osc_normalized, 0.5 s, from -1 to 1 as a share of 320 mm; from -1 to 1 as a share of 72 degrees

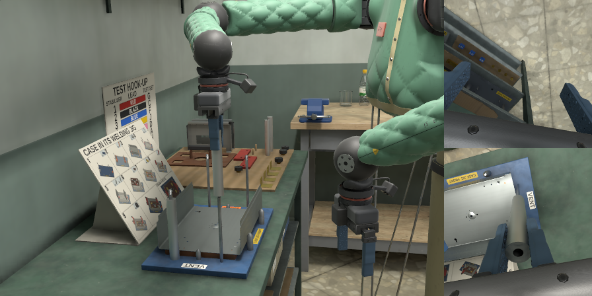R 696 247 312, 0 0 -100, 41 91 0, 22. L 453 457 102, 0 0 -100, 0 100 0, 110. Base. Camera 871 1358 583, -16 -96 -24, -98 18 -4

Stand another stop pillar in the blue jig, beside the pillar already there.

[0.000, -0.001, -0.114, 0.000, 0.000, 0.000, 0.99, -0.001, 0.000, 0.001, 0.000, 0.000, 0.000, -1.00, 0.000, 0.000, 0.000]
